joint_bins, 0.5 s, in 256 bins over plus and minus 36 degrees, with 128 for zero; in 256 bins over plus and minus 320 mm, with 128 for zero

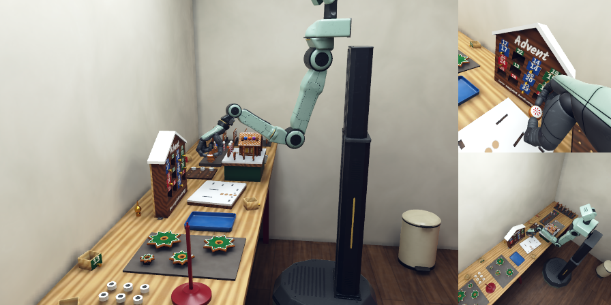R joints -18 11 112 8 -85 11, 582 232 1048, -6 23 -97, 97 23 0, 16, tips 22 32 129, 23 80 130, 8 53 81, -13 50 73. Torso joints 789. Base. Camera 80 2046 1611, 21 -94 -28, -98 -21 -2

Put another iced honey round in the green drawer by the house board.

70 90 147 66 146 212 2 128 128 128 128 128 128 128 128 128 128 128 128 128 128 128 128
